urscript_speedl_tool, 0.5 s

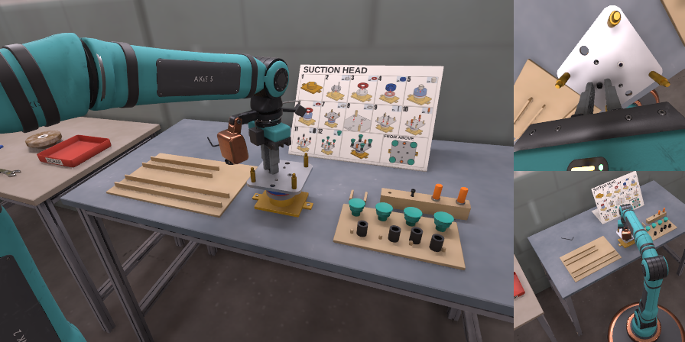R 5 389 678, 0 100 0, 56 0 -83, 19. Camera 1315, -4 51 86, 100 8 0

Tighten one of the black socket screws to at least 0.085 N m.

speedl(in_tool([0.000, 0.000, 0.001, 0.00, 0.00, 1.23]), a=5)
rq_move(254)
